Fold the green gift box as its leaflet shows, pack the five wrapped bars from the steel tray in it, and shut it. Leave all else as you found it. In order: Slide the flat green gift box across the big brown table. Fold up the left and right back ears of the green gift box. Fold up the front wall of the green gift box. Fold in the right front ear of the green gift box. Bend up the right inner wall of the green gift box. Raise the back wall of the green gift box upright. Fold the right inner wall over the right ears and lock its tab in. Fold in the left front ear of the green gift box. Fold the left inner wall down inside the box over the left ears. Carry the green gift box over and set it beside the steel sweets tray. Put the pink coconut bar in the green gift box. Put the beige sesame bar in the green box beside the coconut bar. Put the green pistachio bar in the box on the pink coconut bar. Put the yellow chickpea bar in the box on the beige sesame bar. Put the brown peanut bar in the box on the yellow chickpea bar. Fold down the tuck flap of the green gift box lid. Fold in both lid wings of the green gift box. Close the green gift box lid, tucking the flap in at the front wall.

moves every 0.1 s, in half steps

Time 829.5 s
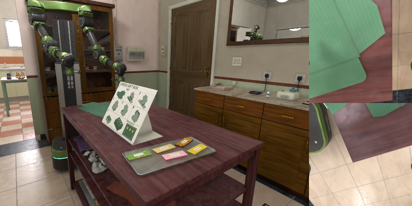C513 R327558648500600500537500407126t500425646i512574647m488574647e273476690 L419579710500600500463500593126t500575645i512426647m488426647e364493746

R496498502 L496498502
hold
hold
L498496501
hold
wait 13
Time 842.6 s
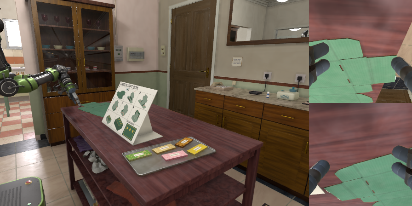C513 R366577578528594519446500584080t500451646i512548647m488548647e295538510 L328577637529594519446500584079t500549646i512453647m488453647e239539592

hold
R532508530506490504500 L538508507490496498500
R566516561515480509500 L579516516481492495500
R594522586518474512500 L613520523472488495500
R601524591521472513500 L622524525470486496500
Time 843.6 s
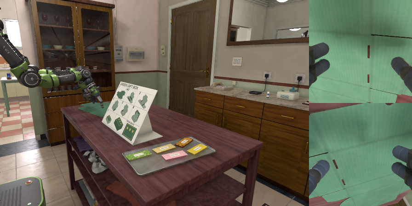C513 R396585606506590543426475562080t500451646i512548647m488548647e320527530 L365585643533594493436528571079t500549646i512453647m488453647e276524606

R588528577520474511500 L594528520475488493500
R561536554514482507500 L560536513
R532538530 L528538505
R508530509 L504528498497500499500
R500512500502500499500 L496512495
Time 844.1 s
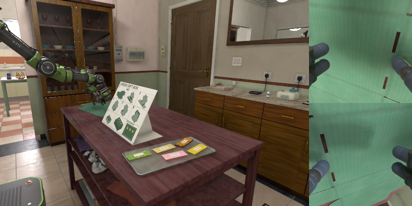C513 R409593618495586551420466550080t500451646i512548647m488548647e336512541 L379592646536592484433537564079t500549646i512453647m488453647e292509614

hold
hold
hold
R497500499
L497498499
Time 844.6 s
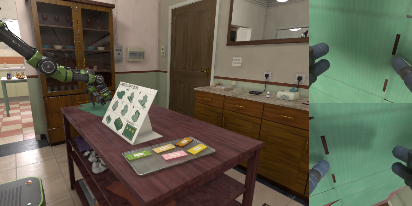C513 R409593618495585552420465550080t500451646i512548647m488548647e336512542 L379593646536592484433537564079t500549646i512453647m488453647e293509614

hold
R495496498
hold
hold
hold
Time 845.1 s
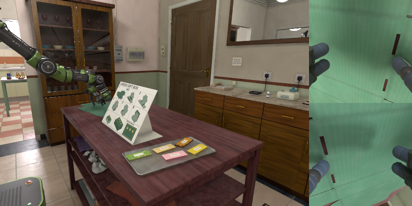C513 R409593618495585552420465550080t500451646i512548647m488548647e336512542 L379593646536592484433537564079t500549646i512453647m488453647e293509614

R507506510507500495500 L507506510507500495500
R514514518511500491500 L512514519511500491500
R514520518511500491500 L512518519511500491500
R504518509 L506518508
R489514494 L492512497
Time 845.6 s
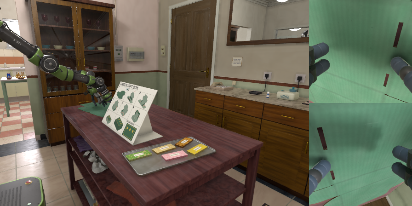C513 R411595621500583556419467548079t500452646i512548647m488548647e339508544 L381595649540591489435536566078t500548646i512453647m488453647e294507615

R474512485500502500500t500498500 L480510489500502500500t500501500
R465512480499504503500 L471510484498504501500
R461508476 L466510482t500503500
R453508472500504504500t500498500 L460508478497504499500
R449508468500506504500 L457508475497504499500t500505500
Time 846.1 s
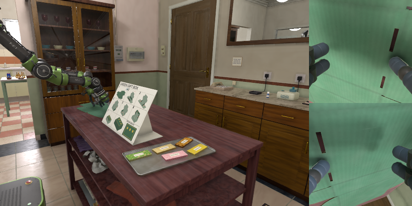C513 R407596618502582556419468549080t500451646i512548647m488548647e331518538 L377595647540591489436536568076t500546646i512453647m488453647e288514612

R442508466500506504500 L450508471497506499500t500506500
R438508462500508504500 L445508469496506500500t500507499
R431508458500508504500t500499500 L440508467496508500500
R426508456500510504500 L437508464496508502500
R423508453500508504500 L435508461498508501500t500506500
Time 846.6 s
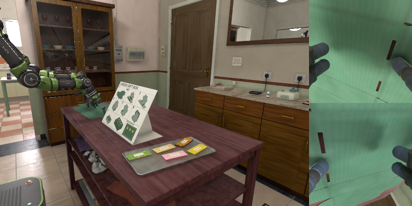C513 R393596610506582556422468554081t500450645i512548647m488548647e318529528 L365595640539591487440536572079t500549645i512453647m488453647e275525607

R421508454500508504500 L433508461498508501500
R422508451501508506500t500501500 L433508461497508499500
R422508451501510506500t500501500 L433510461496508500500
R421508454501510506500 L432510460496508500500
R421508454500510504500 L432510460496508500500t500503501
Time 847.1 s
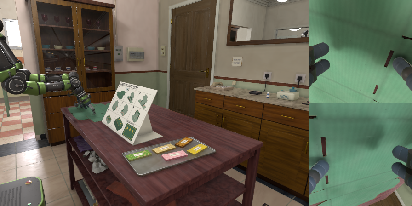C513 R378596600509582556426468559080t500451645i512548647m488548647e304536516 L352595633538591485445535576081t500551645i512453647m488453647e260533601

R421508454500510504500 L432510460496508500500
R423508453500510504500 L434510459496508500500t500502501
R424508455500508504500 L435510461496508500500
R426508456500508504500 L438510462494508501500t500502500
R429508457500508504500 L440512463494508501500t500501500
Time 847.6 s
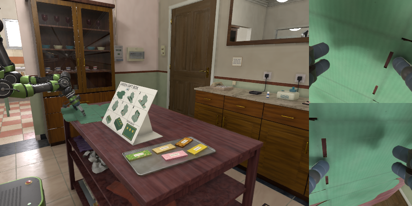C513 R363596591513582555430468564080t500451645i512548647m488548647e293539504 L340595626537591483450535579080t500550646i512453647m488453647e247537596

R435508461501508506500t500500501 L445512465494508501500
R443508464501506506500 L452510469496506500500
R450508470500506504500t500501501 L457510471496506500500
R456508473 L460510474
R459508476500504504500 L464510477494504501500
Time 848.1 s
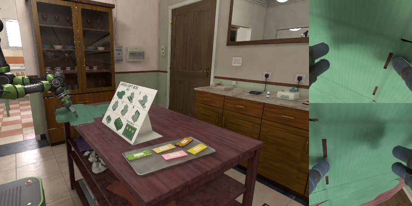C513 R353596585515583554433469567080t500451646i512548647m488548647e286540495 L331595620536591481454535581080t500550645i512453647m488453647e237539592

R470508482 L472510481t500501501
hold
R489508496502502506500
hold
hold
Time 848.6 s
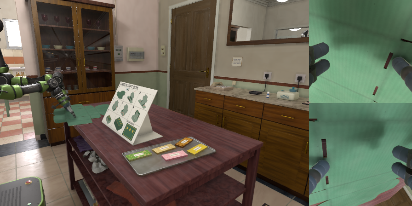C513 R351596584516582554433468567080t500451646i512548647m488548647e284539492 L329595619536591481455535582080t500550646i512453647m488453647e234539592

Lt500501500
R492500497t500499500i500492494m500492494 L493502494t500493497i500508494m500508494
R492482497i500488490m500488490 L493484494t500489491i500512489m500512489
R508470494497502508500i500487486m500487486 L505470511496500502500t500487489i500513486m500513486
R541462493490504511500i500488489m500488489 L524464540501502506500t500487487i500511489m500511489
R574476490480508515500i500489493m500489493 L544478570504504514500t500488491i500510494m500510494
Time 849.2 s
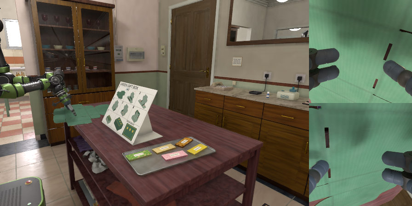C513 R354591583513585551436468570064t500450646i512531632m488531632e285540494 L330591622533592480454535582048t500534633i512469632m488469632e236539592

R601492491474512520500t500504500i500501501m500501501 L558496593505506517500t500490494i500503497m500503497
R615508489470514522500t500517498i500496497m500496497 L568508606504508520500t500498498i500503499m500503499
R623512488467514523500t500506497i500496499m500496499 L569514609507508521500t500497499i500503499m500503499
R623512486467514523500t500511486i500499498m500499498 L568514610507508521500t500497499i500503499m500503499
R623512486467514523500t500507485i500497500m500497500 L565514609509508520500t500497500i500503500m500503500
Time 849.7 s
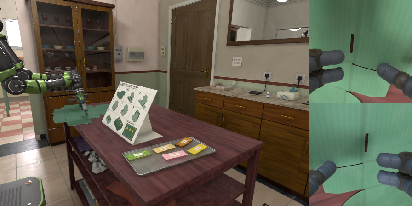C513 R379594580501595530448475582047t500463638i512526631m488526631e305536514 L345594645518597481455525586035t500526629i512474630m488474630e261532604

R612516486469512520500t500509488 L561516600508508518500t500496498i500503499m500503499
R596524489474510516500t500510494i500498500m500498500 L552526584507506517500t500500501i500500501m500500501
R568532490481508511500t500506499i500494498m500494498 L536534558505504511500i500500501m500500501
R536538493t500503499i500499500m500499500 L515538530502502506500t500501501
R511536495496502502500t500505498i500497499m500497499 L502536510
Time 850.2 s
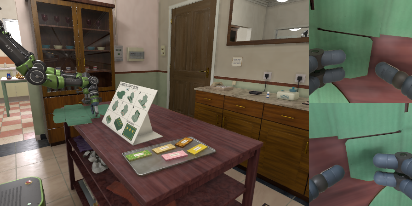C513 R395599578492598516456482588032t500473630i512522630m488522630e326525529 L354599660508598484456518588033t500526630i512475631m488475631e282517616

R498532496t500501500i500502501m500502501 L497532499
R495522498500500500500 L497522497
R497514499t500499501 L498512496i500500499m500500499
hold
Ri500501500m500501500 Lt500501501
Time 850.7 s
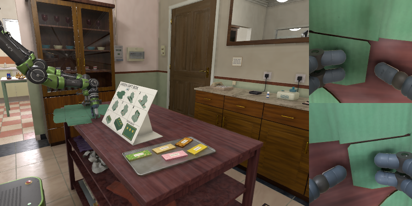C513 R395603577492599515456483588031t500476628i512524631m488524631e328523531 L354603660508599485456517588032t500525629i512475630m488475630e284515617

hold
Rt500498502 Lt500502501
R496504502
R493502503 L500504491
R490502507t500497502 L503502486498502501500t500502502
R487502510 L503502481
R486504513t500498502 L505504481
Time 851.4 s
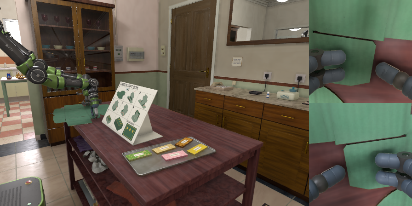C513 R394603578493599515456483588034t500474629i512524631m488524631e327523531 L355603658508599485456517588034t500526629i512475630m488475630e285515617

R487504515 L503504481t500501502
R489504514 L503504481
R490504511 L502504484
R490506511t500500501 L503506486
Rt500501501
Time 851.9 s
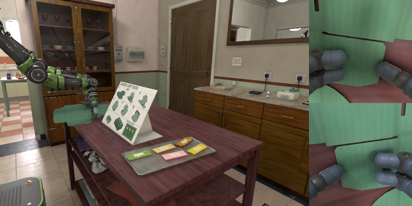C513 R393603580493599515456484588036t500471630i512524631m488524631e327523532 L356603656507599485456517588035t500528630i512475630m488475630e286515616

R492506506t500503501 L500506489t500498501
R493498505 L500498489
R493488505t500505500 L500488489t500496500
R492476506t500506499 L500474489
R491464508503502503500t500507498 L501464487497500497500t500494499
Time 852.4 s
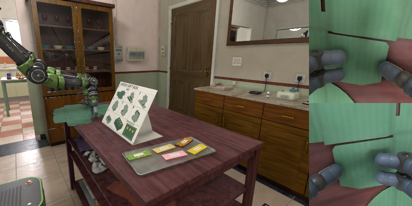C513 R393601581492599515456483588037t500470632i512524631m488524631e326524532 L356601655507599485456517588038t500530632i512475630m488475630e284516615

R490452511514500507500 L502454484488500492500t500493498
R489448514527500512500t500509497 L503450481475500487500t500491497
R487450516536500517500t500510496 L506452478464500483500t500490496
R485456522542500521500t500511496 L509454474458500479500t500489495
R483460527543500523500t500511496 L511462471456502478500t500488495
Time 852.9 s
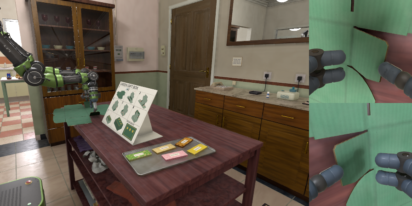C513 R392591583485594531459465584036t500472630i512524631m488524631e325526527 L357591653516594469458534584037t500529630i512475630m488475630e280519616

R480466530544498522500t500510497 L513468466456502478500
R479474533544498522500 L515474463456502478500t500492499
R481480532544498522500 L515478463456500478500
R481480532544500522500t500498502 L515480463456500478500t500502503
R480482535542500521500t500495503 L515482463458500479500t500505504
